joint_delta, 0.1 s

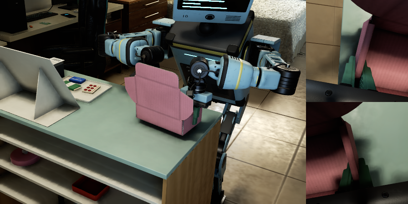R joints 130 24 -84 98 90 -96 80, 530 -73 54, 9 -1 -100, -10 -99 0, 9. L joints 133 32 -87 98 92 -94 61, 551 136 55, 8 0 -100, -10 -100 -1, 9. Torso joints 259. Base. Camera 1687 601 726, -78 -44 -44, -50 86 3

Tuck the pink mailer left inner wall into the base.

R500501500500501498499491 L502497498500497497502491 B498487500
